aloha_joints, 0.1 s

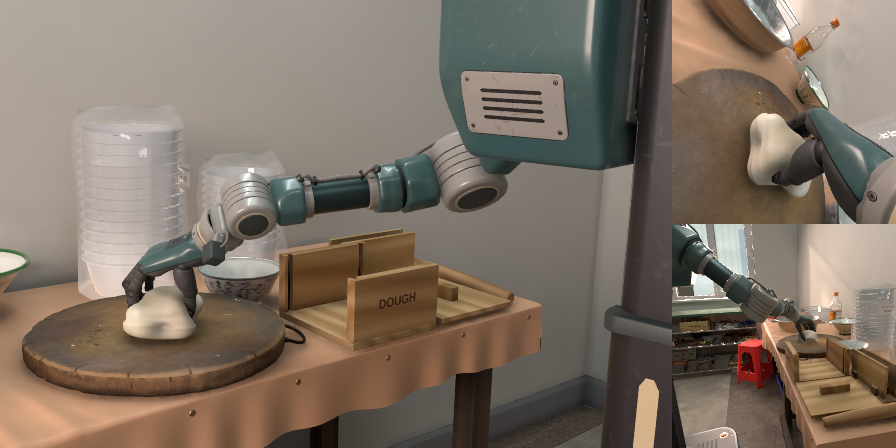R joints 48 17 -73 79 14 -48 33, 621 71 61, 28 -9 -96, 78 60 17, 56, tips 7 11 126, 21 82 126, 4 83 125, -12 90 122, -28 82 109. Torso joints 697. Base. Camera -353 757 446, 66 -72 -21, -73 -68 2
[0.831, 0.292, -1.278, 1.372, 0.241, -0.830, 0.574, 0.59, 0.007, 0.011, 0.126, 0.021, 0.082, 0.126, 0.004, 0.083, 0.125, -0.012, 0.090, 0.122, -0.028, 0.082, 0.109, 0.697, 0.000, 0.000, 0.000]

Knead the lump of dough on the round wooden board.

[0.789, 0.285, -1.200, 1.392, 0.219, -0.881, 0.694, 0.40, 0.016, 0.043, 0.120, 0.020, 0.061, 0.122, 0.004, 0.071, 0.123, -0.012, 0.085, 0.122, -0.028, 0.080, 0.109, 0.697, 0.000, 0.000, 0.000]
